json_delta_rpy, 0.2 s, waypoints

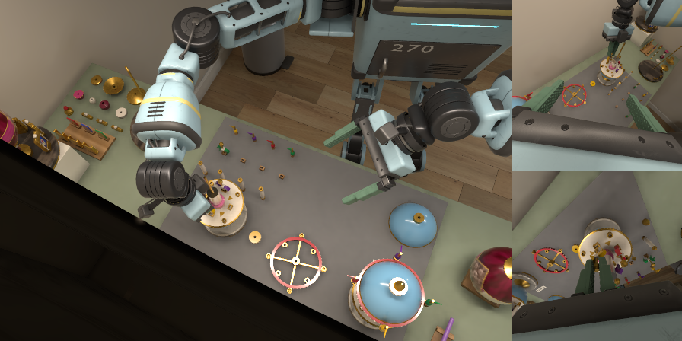R 518 -499 195, -12 16 -98, -67 -74 -4, 10. L 477 -208 367, 26 -72 -64, -94 -34 0, 110. Base. Camera 791 -258 1051, -39 -14 -91, -14 99 -9

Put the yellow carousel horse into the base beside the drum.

{"right": {"position": {"x": 0.4, "y": -0.1, "z": -2.0}, "rotation": {"roll": -0.9, "pitch": -0.2, "yaw": 1.5}, "grip": 0.07}, "left": {"position": {"x": -0.1, "y": 0.1, "z": 0.1}}, "base": {"forward": -0.2, "left": 0.1, "turn_left": 0.0}}
